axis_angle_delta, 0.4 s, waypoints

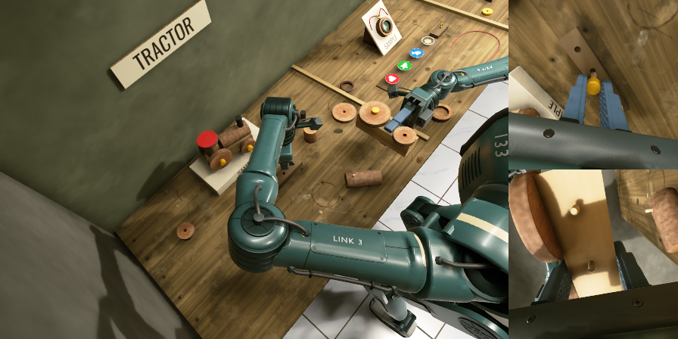R 317 -11 140, 3 100 -1, -1 -1 -100, 47. L 478 197 91, 1 1 -100, -72 69 0, 16. Base. Camera 140 469 827, 45 -24 -86, -68 -72 -16

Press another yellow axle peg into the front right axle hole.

right position: 0.0 0.0 0.1; rotation: 0.52 -0.85 -0.07 0.1; gripper: 3.7
left position: -8.5 -8.8 10.5; rotation: -0.01 0.03 -1.00 14.3; gripper: 0.0
base: 0.0 0.0 0.0
